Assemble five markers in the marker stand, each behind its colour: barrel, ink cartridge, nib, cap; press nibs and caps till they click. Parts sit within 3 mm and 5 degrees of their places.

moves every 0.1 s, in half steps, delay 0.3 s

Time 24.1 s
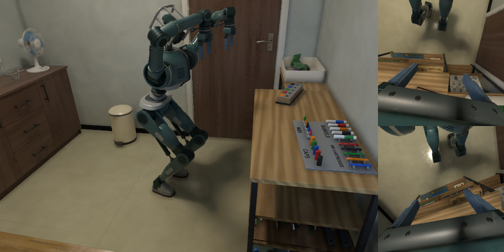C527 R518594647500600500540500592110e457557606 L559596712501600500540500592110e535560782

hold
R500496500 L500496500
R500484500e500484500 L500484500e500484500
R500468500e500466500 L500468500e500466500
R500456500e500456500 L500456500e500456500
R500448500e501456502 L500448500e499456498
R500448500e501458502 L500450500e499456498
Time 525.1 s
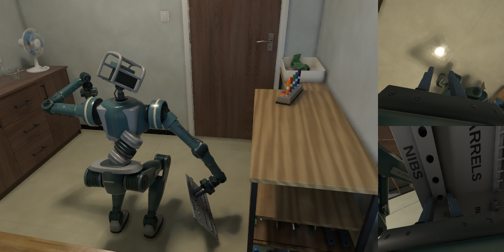C527 R492816610418556489556583507030e504718600 L314685712500600510599499515036e263664663

R503442500e509442492 L500444500e502456507
R503446500e505448494 L500452500e500456503
R502448501e504450498 L498454499e500454500
R501452498e503452500 L498454499e498454499
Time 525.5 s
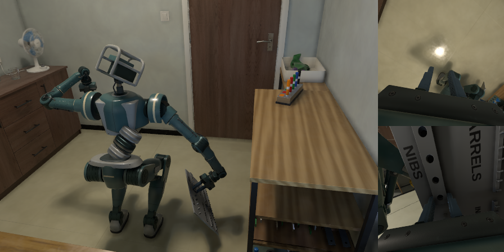C527 R492806610418556489556583507030e505709599 L314675712500600510599499515036e263656664

R503454500e502454501 L500456500e500454497
R502454501e502456501 L500458500e498454499
R502452501e503454500 L499456502e500454500
R500450500e503452497 L499454502e500454500
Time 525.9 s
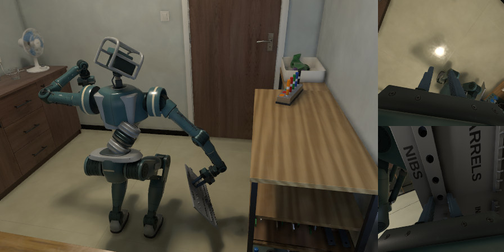C527 R492795610418556489556583507030e505698598 L314664712500600510599499515036e263647664

R501450498e503452497 L500454500e500454500
R503450500e503452500 L498454499e500454500
R503450500e503452500 L498454499e500454500
R502450501e504452498 L500454500e500454500
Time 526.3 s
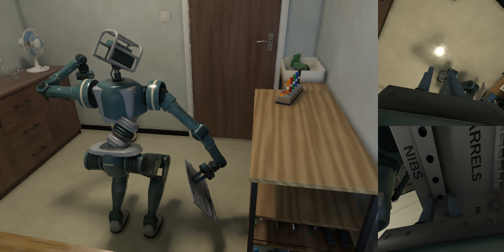C527 R492785610418556489556583507030e505689598 L314654712500600510599499515036e263637664

R501454498e502456501 L500458500e500454497
R503452500e503452500 L499456502e500454500
R501450498e504450498 L499454502e500454500
R503450500e504452498 L500454500e500454500
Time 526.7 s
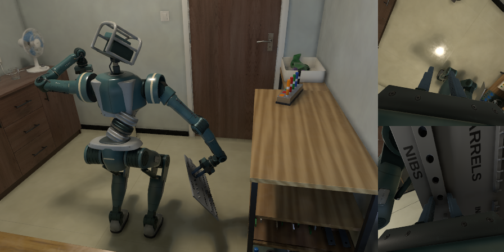C527 R492775610418556489556583507030e505679598 L314644712500600510599499515036e263627665

R500454500e502454501 L500456500e498456499
R502452501e503454500 L498456499e500456500
R502452501e502454501 L498458499e500454497
R503450500e504452498 L500454500e500454500
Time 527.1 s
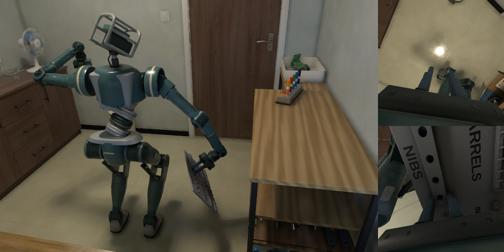C527 R492765610418556489556583507030e505669598 L314634712500600510599499515036e263617665

R501452498e503454500 L499454502e500454500
R501452498e503454500 L499456502e500454500
R500450500e504452498 L500456500e500454500
R502450501e503452500 L500454500e500454500
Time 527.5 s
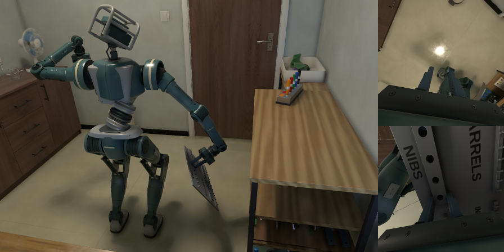C527 R492754610418556489556583507030e505656598 L314623712500600510599499515036e263605664

R503456500e500458503 L498458499e498454496
R503462500e495466509 L497466500e497454492
R500470500e495472509 L499474502e498460493
R500478500e499482504 L500482500e498474496
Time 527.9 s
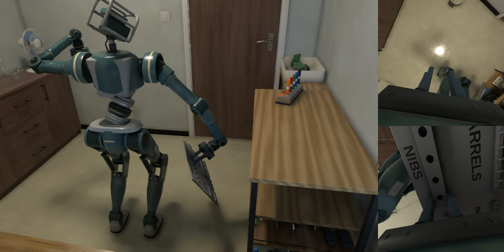C527 R492744610418556489556583507030e505647598 L314614712500600510599499515036e263594664

R500486500e503490500 L500488500e500488500
Re504496498
R502494501
hold
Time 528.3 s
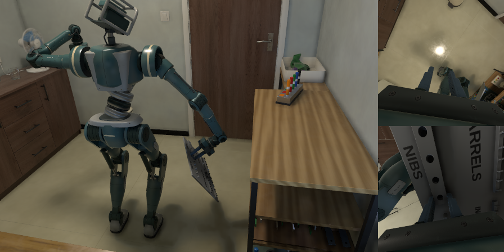C527 R492740610418556488556583507030e504643600 L314609712500600510599499515036e263589663

hold
hold
R503490500 L497494500e500494500
R503478500e502482501 L497482500e500482500
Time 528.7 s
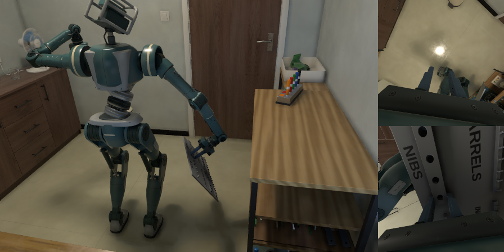C527 R492739610418556489556583507030e504642600 L314608712500600510599499515036e263588663

R503464500e502468501 L500468500e500466500
R501452498e503454497 L500456500e502458501
R500444500e508444491 L500444500e502456507
R503438500e512438489 L500444500e502458510
R502444501e508444494 L499448502e502456504
